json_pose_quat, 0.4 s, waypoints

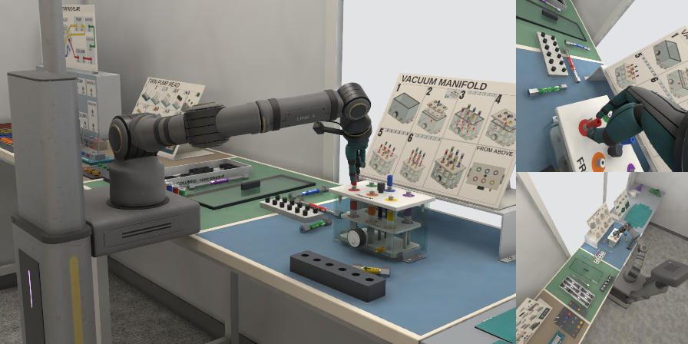R 441 -348 166, -1 1 -100, 87 50 -1, 11, tips 13 22 104, 13 55 106, 6 37 57. Base. Camera -721 -1450 553, 60 76 -23, 78 -62 0
{"arm": {"position": [0.441, -0.348, 0.166], "rotation": [0.007, -0.501, -0.866, 0.001], "gripper": 0.011, "thumb": [0.013, 0.022, 0.104], "index": [0.013, 0.055, 0.106], "middle": [0.006, 0.037, 0.057]}, "base": [0.000, 0.000, 0.000]}

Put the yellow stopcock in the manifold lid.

{"arm": {"position": [0.441, -0.346, 0.187], "index": [0.013, 0.056, 0.106], "middle": [0.006, 0.037, 0.060]}}
